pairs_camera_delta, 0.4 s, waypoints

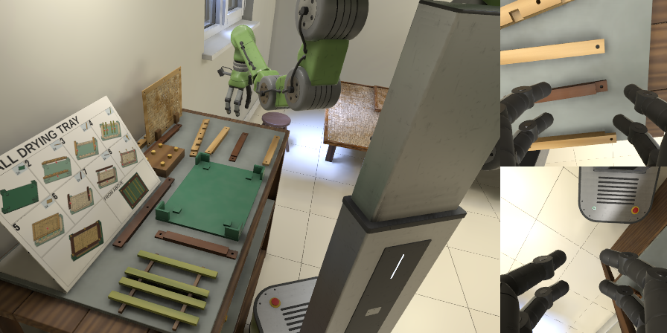R 460 -51 1114, -9 82 56, -93 13 -34, 33, tips 18 -25 147, 18 24 147, -18 24 147, -18 -24 147. L -46 -226 1252, -9 82 56, 40 -48 78, 74, tips 18 49 147, 18 -41 147, -18 -41 147, -18 41 147. Base. Camera 665, 10 -82 -56

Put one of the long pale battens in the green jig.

R: position x=+0 y=+0 z=+0 grip=-1 thumb thumb_x=+0 thumb_y=+0 thumb_z=-1 index index_x=+0 index_y=+0 index_z=+0 middle middle_x=+0 middle_y=+0 middle_z=+0 ring ring_x=+0 ring_y=+0 ring_z=+0 | L: position x=-33 y=+12 z=+16 rotation rx=+3.1 ry=-24.1 rz=-16.5 grip=-27 thumb thumb_x=+0 thumb_y=-16 thumb_z=+0 index index_x=+0 index_y=+13 index_z=+0 middle middle_x=+0 middle_y=+13 middle_z=+0 ring ring_x=+0 ring_y=-13 ring_z=+0 | base forward=+0 left=+0 turn_left=+0.0
